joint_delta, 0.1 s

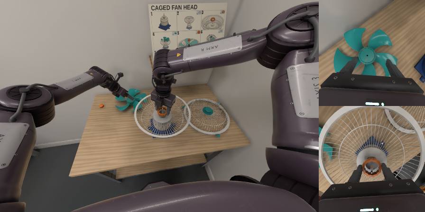R joints 120 22 -122 100 -66 24 -154, 486 -93 179, 0 0 -100, -64 -77 0, 57. L joints 92 16 -120 44 -39 31 88, 727 116 93, 27 -39 -88, -74 -67 7, 86. Torso joints 743. Base. Head -10 49. Camera 135 -13 631, 64 -11 -76, -17 -99 0

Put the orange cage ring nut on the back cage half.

R500500500500500500500490 L478476486461530492474500
